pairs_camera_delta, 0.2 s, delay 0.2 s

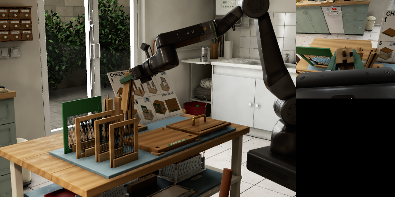R -93 -75 1635, -75 34 57, 54 -17 82, 30. Base. Camera 535, 0 -98 -20

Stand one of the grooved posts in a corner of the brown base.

position x=+5 y=+78 z=+2 rotation rx=-5.0 ry=+11.6 rz=-4.8 grip=-30 | base forward=+0 left=+0 turn_left=+0.0
